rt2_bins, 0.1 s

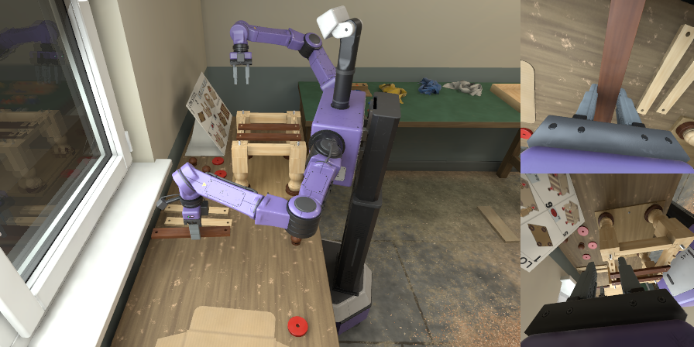R 491 -166 342, -13 41 -90, -95 -31 0, 40. L 422 516 111, 1 1 -100, 32 -95 -1, 35. Base. Camera 14 1183 897, 22 -77 -60, -96 -28 0

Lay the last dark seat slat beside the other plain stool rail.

0 128 128 128 128 128 128 146 126 111 137 128 128 128 201 128 128 128
